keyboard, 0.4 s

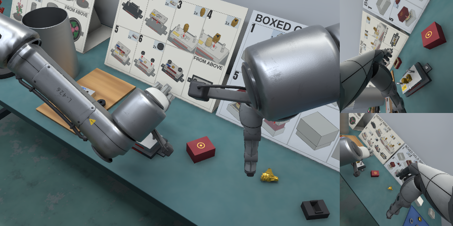R 126 406 375, 0 100 0, 28 0 96, 104, tips 9 -10 133, 25 112 135, 7 113 135, -11 113 131. L -68 607 614, -40 85 34, -53 9 -84, 104, tips 6 35 119, 23 -138 115, 5 -133 118, -12 -124 119. Base. Camera 688, 0 69 73, 100 1 0

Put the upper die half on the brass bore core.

L> a3 r4 w2 thumb 0 -4 3 index 0 4 4 middle 0 3 4 ring 0 5 5
